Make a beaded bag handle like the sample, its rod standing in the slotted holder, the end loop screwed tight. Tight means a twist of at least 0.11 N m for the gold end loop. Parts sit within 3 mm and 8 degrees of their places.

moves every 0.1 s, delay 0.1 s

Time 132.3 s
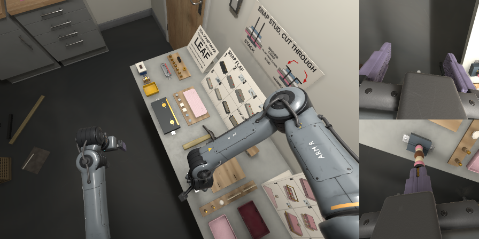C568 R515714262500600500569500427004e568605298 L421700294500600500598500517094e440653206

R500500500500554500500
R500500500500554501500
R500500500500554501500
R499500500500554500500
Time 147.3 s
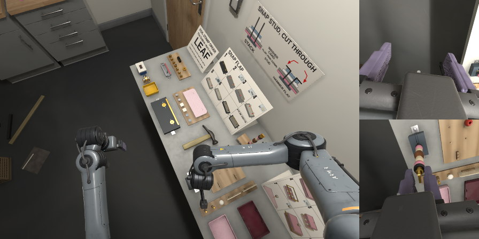C568 R515714262500600500594500534040e584627280 L421700294500600500598500517094e440653206

hold
hold
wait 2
R500490500500495500500
R500480499500489500500e497487513
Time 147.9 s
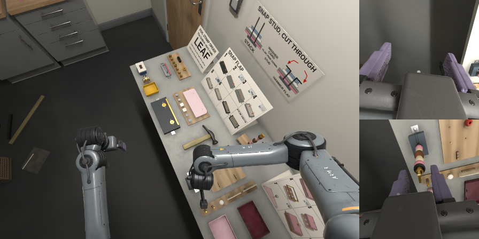C568 R515712262500600500593500537040e584626280 L421700294500600500598500517094e440653206

R503475497500485500500e494477522
R509473493500483500500e495471526
R522479482500482500500e503470522
R533487472499483500500e509473515
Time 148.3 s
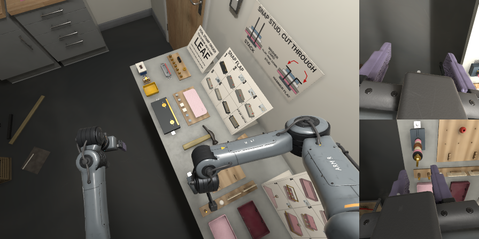C568 R519701258499600501581500559040e584614290 L421700294500600500598500517094e440653206

R532492473499487499500e512484506
R523494481500491500500e511494499
R511497490500495500500e507498498
hold
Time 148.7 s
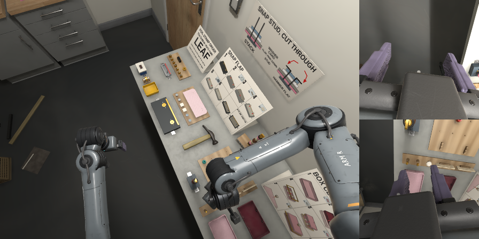C568 R530698249499600500571500570040e588610291 L421700294500600500598500517094e440653206

hold
R500501500
hold
R499500501
R492502507500504500500
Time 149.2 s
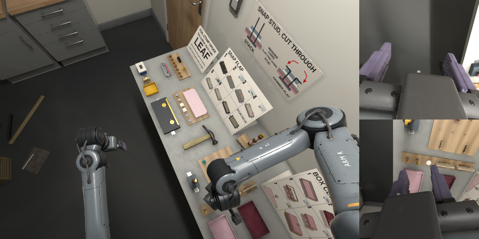C568 R530699249500600500571500570040e588610291 L421700294500600500598500517094e440653206

R484504514500508500500
R476506520500512500500
R471508524500514500500
R474511522500515500500
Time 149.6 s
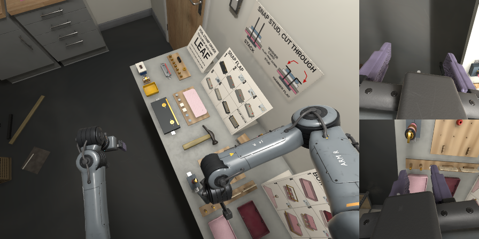C568 R520702257500600500582500557040e581611292 L421700294500600500598500517094e440653206

R481515517500515500500
R490519509500512500500
R497521502500510501500
R500519500500509501500e502508494
